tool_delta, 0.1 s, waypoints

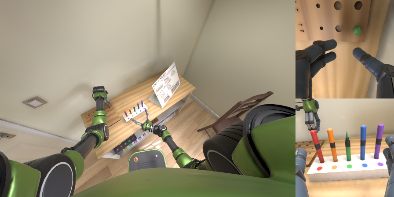R -74 808 347, -59 0 81, 81 0 59, 126, tips 0 -75 146, 12 74 147, -12 74 147. L -399 839 507, 5 100 -7, -51 9 85, 27, tips 0 22 145, 12 -22 147, -12 -22 146. Base. Camera 939, 0 84 54, 100 0 0

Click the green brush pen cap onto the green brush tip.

R499500500500500500500t500500500i500500500m500500500 L523524524499500500499t500500500i500500500m500500500 B500500500
